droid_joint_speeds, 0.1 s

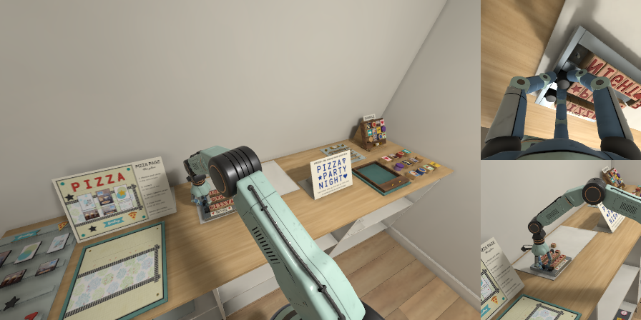R joints -14 54 68 -2 53 108, 605 156 46, -1 -1 -100, -3 -100 1, 22, tips 0 -17 146, 17 10 148, -16 11 148. Torso joints 311. Base. Camera 49 177 736, 73 -30 -62, -38 -93 0

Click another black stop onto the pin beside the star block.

[0.00, 0.00, 0.00, 0.00, 0.00, 0.00, 0.86, 0.000, 0.000, 0.000, -0.014, -0.010, -0.007, -0.006, 0.006, -0.009, 0.000, 0.000, 0.000, 0.00]
